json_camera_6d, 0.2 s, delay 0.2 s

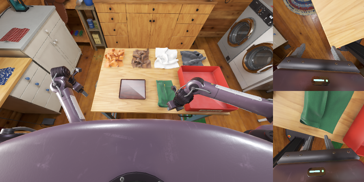R 251 120 696, 0 45 89, 94 -30 15, 40. L -394 3 695, 0 46 89, 84 48 -25, 92. Base. Head 0 63. Camera 736, 0 -45 -89
{"right": {"position": [0.251, 0.120, 0.696], "rotation": [-0.340, -0.841, 0.420, 0.940, -0.303, 0.155], "gripper": 0.040}, "left": {"position": [-0.394, 0.003, 0.695], "rotation": [0.536, -0.752, 0.384, 0.844, 0.476, -0.246], "gripper": 0.092}, "base": [0.000, 0.000, 0.000], "head": [-0.001, 1.100]}

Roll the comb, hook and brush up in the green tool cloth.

{"right": {"position": [0.250, 0.114, 0.697], "rotation": [-0.324, -0.844, 0.427, 0.946, -0.290, 0.144], "gripper": 0.040}, "left": {"position": [-0.394, 0.003, 0.696], "rotation": [0.536, -0.752, 0.384, 0.844, 0.476, -0.247], "gripper": 0.092}, "base": [0.000, 0.000, 0.000], "head": [0.000, 1.099]}
